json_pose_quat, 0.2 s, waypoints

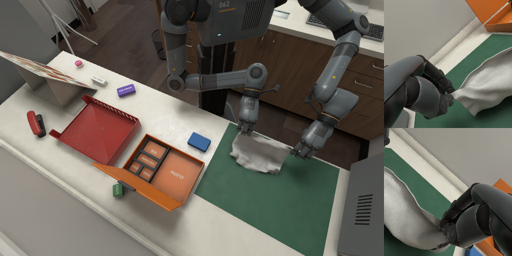R 466 -42 115, 27 -13 -95, 84 -46 30, 0, tips 16 47 119, 24 52 124, 6 56 125, -13 48 121. L 595 111 114, 20 -24 -95, -62 72 -31, 0, tips 17 -49 120, 25 -61 125, 6 -56 123, -13 -53 121. Base. Camera 747 -298 800, -45 5 -89, 22 97 -5
{"right": {"position": [0.466, -0.042, 0.115], "rotation": [0.126, 0.850, 0.504, 0.085], "gripper": 0.000, "thumb": [0.016, 0.047, 0.119], "index": [0.024, 0.052, 0.124], "middle": [0.006, 0.056, 0.125], "ring": [-0.013, 0.048, 0.121]}, "left": {"position": [0.595, 0.111, 0.114], "rotation": [0.055, -0.342, 0.926, -0.149], "gripper": 0.000, "thumb": [0.017, -0.049, 0.120], "index": [0.025, -0.061, 0.125], "middle": [0.006, -0.056, 0.123], "ring": [-0.013, -0.053, 0.121]}, "base": [0.000, 0.000, 0.000]}

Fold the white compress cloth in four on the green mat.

{"right": {"position": [0.452, -0.031, 0.099], "rotation": [0.120, 0.851, 0.504, 0.083], "thumb": [0.021, 0.070, 0.106], "index": [0.022, 0.034, 0.115], "middle": [0.006, 0.044, 0.119], "ring": [-0.013, 0.049, 0.121]}, "left": {"position": [0.582, 0.122, 0.097], "rotation": [0.052, -0.343, 0.927, -0.143], "thumb": [0.022, -0.072, 0.107], "index": [0.023, -0.039, 0.115], "middle": [0.006, -0.048, 0.119], "ring": [-0.013, -0.054, 0.121]}}
